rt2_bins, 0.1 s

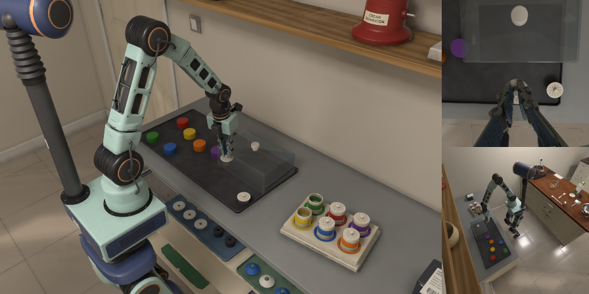R 470 36 971, 14 5 -99, 27 -96 -1, 10. Base. Camera -310 -869 1865, 52 62 -59, 75 -66 -5

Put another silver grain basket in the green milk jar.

0 134 107 131 129 129 117 255 128 128 128
